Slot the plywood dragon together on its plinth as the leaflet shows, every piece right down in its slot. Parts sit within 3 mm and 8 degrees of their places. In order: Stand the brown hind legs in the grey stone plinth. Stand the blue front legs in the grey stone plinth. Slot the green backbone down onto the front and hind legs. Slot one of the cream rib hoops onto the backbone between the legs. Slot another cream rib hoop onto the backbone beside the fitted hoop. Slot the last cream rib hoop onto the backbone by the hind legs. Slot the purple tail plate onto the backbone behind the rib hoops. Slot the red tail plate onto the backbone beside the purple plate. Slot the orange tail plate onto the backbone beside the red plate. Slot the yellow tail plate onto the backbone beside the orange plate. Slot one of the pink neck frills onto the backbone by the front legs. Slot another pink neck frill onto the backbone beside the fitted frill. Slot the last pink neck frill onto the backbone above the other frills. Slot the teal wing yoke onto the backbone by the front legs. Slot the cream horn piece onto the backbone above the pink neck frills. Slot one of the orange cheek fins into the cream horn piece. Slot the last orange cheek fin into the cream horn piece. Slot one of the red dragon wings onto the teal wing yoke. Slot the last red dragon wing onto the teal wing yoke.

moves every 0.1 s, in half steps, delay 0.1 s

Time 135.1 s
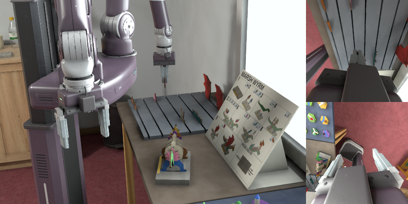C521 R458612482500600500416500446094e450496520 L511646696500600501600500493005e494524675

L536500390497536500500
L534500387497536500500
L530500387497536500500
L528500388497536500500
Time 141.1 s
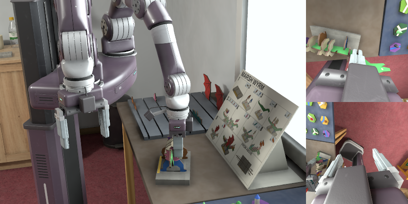C521 R458612482500600501416500446094e451496520 L516659548499600501491501400005e497544584

L500498503500500500508
hold
hold
L498494501
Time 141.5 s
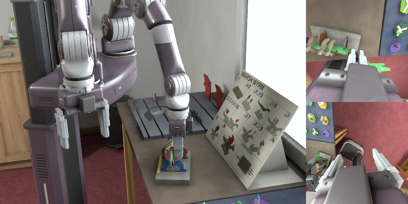C521 R458612482500600501416500446094e451496520 L516659548499600501491501400013e497544584

L498472501
L500450500
L500436503
L501436512500498500500
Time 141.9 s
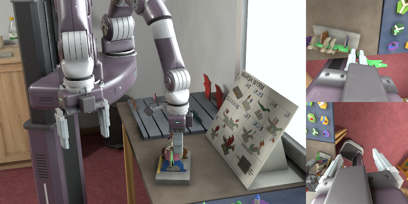C521 R458612482500600501416500446094e451496520 L516653548499600501491500400013e497540585

L506448533500490500500
L511466559500484500500
Re499498498 L515480585500478500500e501466553
L518488603500472500500
